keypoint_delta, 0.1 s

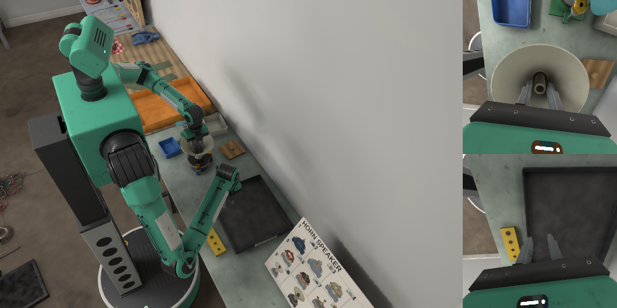R -15 1251 831, 0 100 0, 82 0 57, 31. L -168 1238 1160, 0 100 0, 89 0 45, 31. Base. Camera 2183, 0 75 67, 100 0 0

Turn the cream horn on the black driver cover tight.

R500500500500500500499500500 L500500500486501522513501478 B500500500
